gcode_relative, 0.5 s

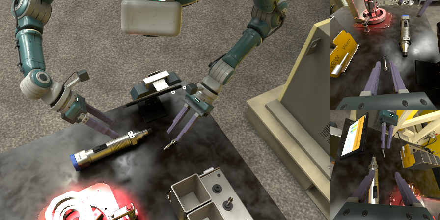R 316 -58 823, -12 70 -71, 74 54 40, 60. L 235 104 747, 63 -39 -67, -52 -85 0, 26. Camera 706 227 1553, -55 -18 -81, -31 95 0

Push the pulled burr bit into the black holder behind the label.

T2 G91 G1 X0.5 Y-0.6 Z-22.4
